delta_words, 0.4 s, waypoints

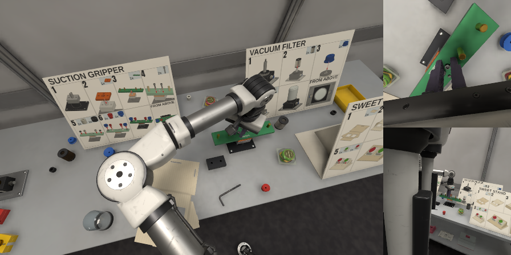R 152 559 291, -1 100 0, -87 0 50, 14. Base. Camera 655, -3 87 49, 100 4 0

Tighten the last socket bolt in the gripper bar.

R left 1 away 2 cw 29 close 14 B500500500
